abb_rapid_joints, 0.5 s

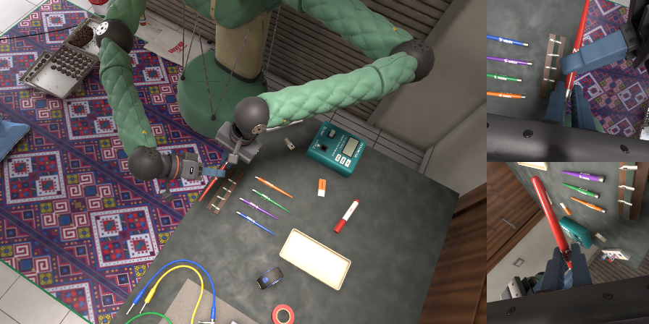R joints 77 -18 -67 46 -57 80 -135, 734 499 169, -60 67 -43, -12 -61 -78, 11. L joints 120 78 -115 112 96 -77 37, 698 499 183, 24 -12 -96, 6 -99 14, 10. Torso joints 506. Camera 1082 733 1102, -40 -19 -90, -57 81 8
T_ROB_R: MoveAbsJ [76.7,-17.7,-66.6,45.5,-57.3,79.7,-134.7], vmax, fine, tool0;
T_ROB_R: g_MoveTo 11.0;
T_ROB_L: MoveAbsJ [120.5,77.8,-114.7,112.0,95.7,-76.5,37.4], vmax, fine, tool0;
T_ROB_L: g_MoveTo 10.5;
Set_torso [506.1];

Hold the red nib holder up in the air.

T_ROB_R: g_MoveTo 0.0;
T_ROB_L: MoveAbsJ [120.4,77.9,-114.7,112.0,95.7,-76.5,37.3], vmax, fine, tool0;
T_ROB_L: g_MoveTo 25.4;
